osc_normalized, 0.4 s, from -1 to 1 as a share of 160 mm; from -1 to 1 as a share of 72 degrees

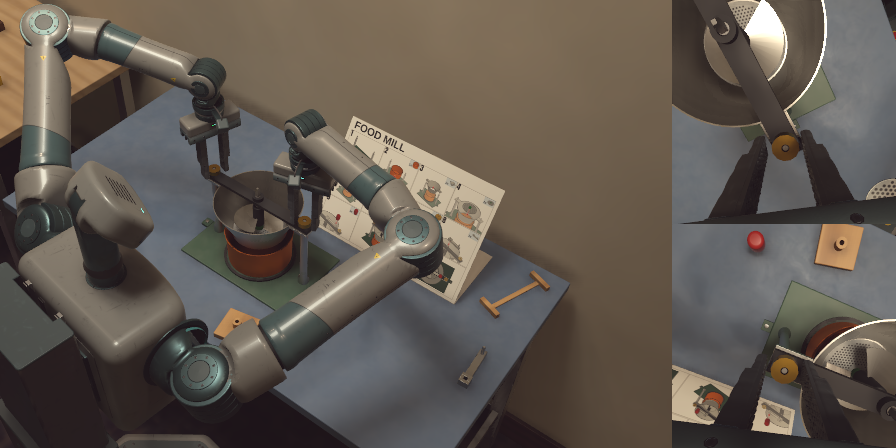R 534 2 216, 0 0 -100, -37 93 0, 39. L 499 269 216, 1 0 -100, -98 19 -1, 39. Base. Camera -331 -862 1498, 51 46 -73, 70 -72 4

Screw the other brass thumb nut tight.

[-0.001, -0.001, 0.002, -0.001, 0.000, 0.009, 1.00, 0.002, 0.001, 0.003, -0.001, 0.001, 0.009, 1.00, 0.000, 0.000, 0.000]
